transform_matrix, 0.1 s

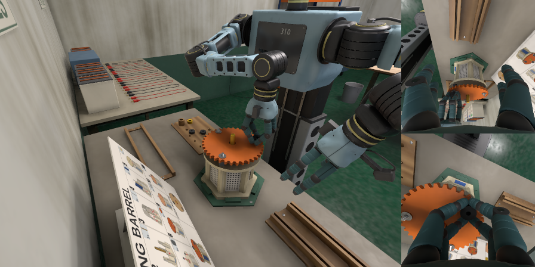R 293 145 186, 0 0 -100, -38 92 0, 0, tips 19 -7 130, 19 8 130, -19 8 130, -19 -7 130. L 318 331 215, 7 -42 -91, 98 17 0, 112, tips 19 66 131, 19 -66 131, -19 -66 131, -19 66 131. Base. Camera 704 511 538, -42 -73 -54, -86 50 -1
right matrix: -0.924 -0.382 0.004 0.293 -0.382 0.924 0.000 0.145 -0.003 -0.002 -1.000 0.186; gripper: 0.000; thumb: 0.019 -0.007 0.130; index: 0.019 0.008 0.130; middle: -0.019 0.008 0.130; ring: -0.019 -0.007 0.130
left matrix: -0.158 0.985 0.073 0.318 0.892 0.174 -0.417 0.331 -0.423 0.000 -0.906 0.215; gripper: 0.112; thumb: 0.019 0.066 0.131; index: 0.019 -0.066 0.131; middle: -0.019 -0.066 0.131; ring: -0.019 0.066 0.131
base: 0.000 0.000 0.000

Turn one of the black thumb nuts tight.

right matrix: -0.920 -0.393 0.003 0.293 -0.393 0.920 -0.001 0.145 -0.002 -0.002 -1.000 0.185; gripper: 0.015; thumb: 0.019 -0.017 0.131; index: 0.019 0.017 0.131; middle: -0.019 0.017 0.131; ring: -0.019 -0.017 0.131
left matrix: -0.158 0.985 0.074 0.319 0.892 0.174 -0.417 0.330 -0.423 0.000 -0.906 0.215
